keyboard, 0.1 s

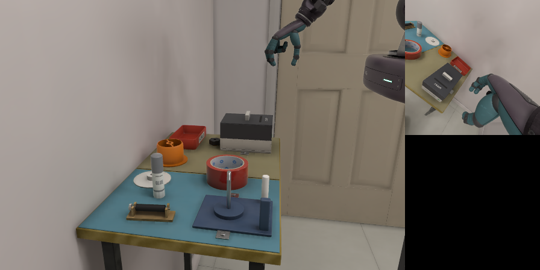R 270 116 1104, 0 100 0, -99 0 12, 52, tips 15 14 124, 24 79 125, 6 82 125, -10 40 67, -21 39 60. Camera 387, -1 32 95, 100 2 0

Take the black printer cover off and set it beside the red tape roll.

> a16 f11 s10 e1 x4 index 0 -1 0 middle 0 -2 0
